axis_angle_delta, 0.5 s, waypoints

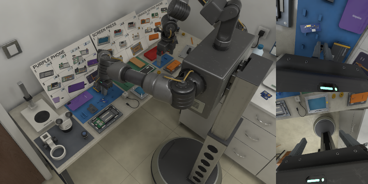R 316 -8 1153, 0 0 -100, 0 -100 0, 110. L 619 204 837, 1 14 -99, 100 -4 0, 11. Base. Camera -163 841 1967, 41 -52 -75, -78 -62 0

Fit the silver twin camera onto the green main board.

right position: 0.0 0.0 0.0
left position: 0.0 0.0 2.3; rotation: -0.26 -0.95 0.17 0.1; gripper: 0.6
base: 0.0 0.0 0.0
